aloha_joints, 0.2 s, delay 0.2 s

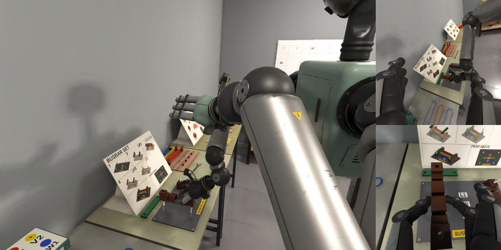R joints 66 32 -115 106 -41 -78 -118, 536 -168 949, 73 -20 -65, -17 -98 11, 21, tips 0 -20 144, 23 78 145, 0 18 146, -23 86 142. L joints 42 52 -14 144 -65 0 162, 434 48 1381, 37 -85 -37, -88 -21 -42, 126, tips 0 76 145, 23 -74 147, 0 -74 147, -23 -74 147. Torso joints 933. Base. Camera 378 631 1548, 15 -94 -31, -99 -16 1
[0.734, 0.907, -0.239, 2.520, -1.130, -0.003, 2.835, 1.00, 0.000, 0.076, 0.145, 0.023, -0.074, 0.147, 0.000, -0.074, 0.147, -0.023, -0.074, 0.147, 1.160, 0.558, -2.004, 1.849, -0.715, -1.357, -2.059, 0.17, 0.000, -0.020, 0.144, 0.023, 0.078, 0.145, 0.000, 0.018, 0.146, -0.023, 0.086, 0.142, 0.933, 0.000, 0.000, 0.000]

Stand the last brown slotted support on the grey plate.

[0.733, 0.907, -0.239, 2.520, -1.130, -0.003, 2.835, 1.00, 0.000, 0.076, 0.145, 0.023, -0.074, 0.147, 0.000, -0.074, 0.147, -0.023, -0.074, 0.147, 1.187, 0.524, -2.081, 1.831, -0.660, -1.364, -2.035, 0.05, 0.000, 0.009, 0.129, 0.023, 0.078, 0.145, 0.000, -0.026, 0.117, -0.023, 0.087, 0.142, 0.933, 0.000, 0.000, 0.000]
